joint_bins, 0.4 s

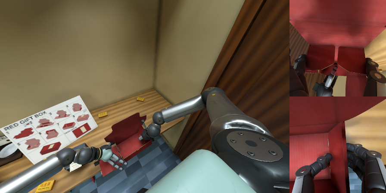R joints 65 57 -106 118 -42 -47 -140, 451 -242 819, 40 1 -92, 5 -100 1, 29, tips 0 -22 143, 23 25 146, 0 25 146, -23 25 146. L joints 59 35 -98 97 -31 -3 -40, 446 -35 820, 2 -67 -74, 100 3 0, 126, tips 0 74 145, 23 -102 129, 0 -81 144, -23 -102 129. Torso joints 813. Base. Camera 126 -45 1548, 64 -39 -66, -52 -86 0

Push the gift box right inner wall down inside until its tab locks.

132 117 132 120 96 135 148 0 128 141 122 128 116 125 128 116 125 128 116 125 128 128 128 128 128 128 128 246 128 128 128 128 128 128 128 128 128 128 128 128 128 128 128 128
